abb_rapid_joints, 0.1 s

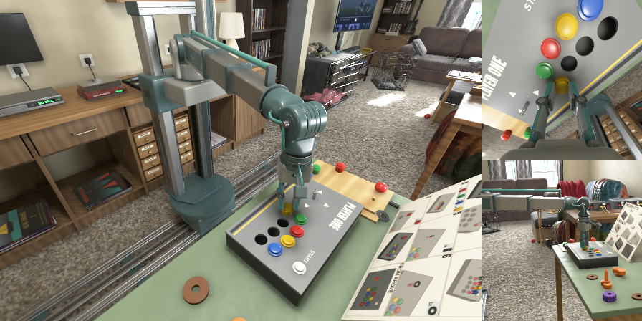R joints 21 89 170 170 0 -89 27, 799 -280 90, 0 0 -100, -74 -67 0, 24. Torso joints 648. Base. Camera 1004 -672 513, -57 60 -57, 72 69 1
MoveAbsJ [20.6,88.5,170.3,170.3,0.2,-88.8,27.3], vmax, fine, tool0;
g_MoveTo 23.6;
Set_torso [648.2];
Set_base [0.0,0.0,0.0];

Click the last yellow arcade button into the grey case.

MoveAbsJ [20.6,87.3,170.6,170.6,0.2,-87.6,27.3], vmax, fine, tool0;
g_MoveTo 11.8;
Set_base [0.0,0.2,0.0];
